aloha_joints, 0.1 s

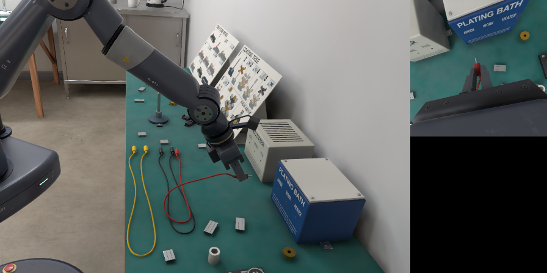R joints -25 51 72 9 27 -16, 631 287 121, 41 27 -87, 56 -83 0, 13. Torso joints 519. Base. Camera 767 -403 604, -29 83 -48, 92 37 9
[-0.438, 0.893, 1.262, 0.164, 0.477, -0.277, 0.12, 0.519, 0.000, 0.000, 0.000]

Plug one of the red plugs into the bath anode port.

[-0.438, 0.893, 1.263, 0.165, 0.477, -0.279, 0.00, 0.519, 0.000, 0.000, 0.000]
